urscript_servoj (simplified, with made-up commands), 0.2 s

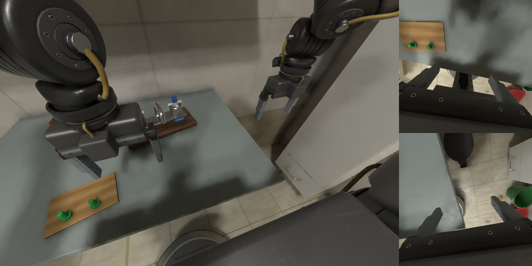R joints -18 138 30 124 -64 38 153, 400 -376 118, 0 0 -100, 0 -100 0, 110. L joints 136 14 -83 128 -72 45 -145, 310 67 156, 0 0 -100, 0 -100 0, 110. Torso joints 513. Base. Head -18 45. Camera 127 -25 391, 67 -22 -71, -31 -95 0
right: servoj([-0.3121, 2.4047, 0.5319, 2.1560, -1.1210, 0.6689, 2.6774])
right: rq_move(0)
left: servoj([2.3656, 0.2417, -1.4439, 2.2324, -1.2511, 0.7835, -2.5347])
left: rq_move(0)
set_torso([0.513])
set_base([0.000, 0.000, 0.0000])
set_head([-0.3130, 0.7940])

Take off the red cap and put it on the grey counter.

right: servoj([-0.2716, 2.4325, 0.5352, 2.1120, -1.1529, 0.7373, 2.6366])
left: servoj([2.3747, 0.2430, -1.4450, 2.2250, -1.2513, 0.7929, -2.5416])
set_torso([0.489])
